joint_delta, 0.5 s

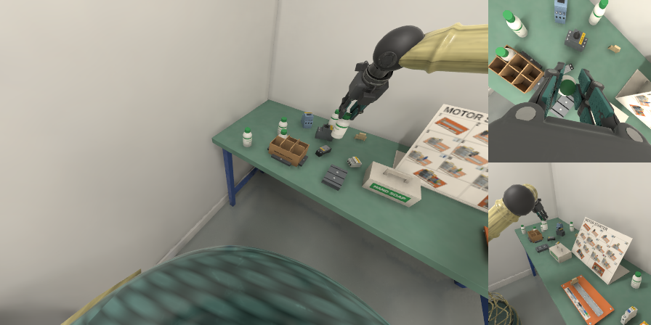R joints 134 42 58 110 98 66 58, 765 -157 251, 42 3 -91, 8 -100 0, 27. Torso joints 468. Base. Camera 126 25 556, 65 22 -73, 33 -95 0

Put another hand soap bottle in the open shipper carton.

R499415528535504484593494 B500500500
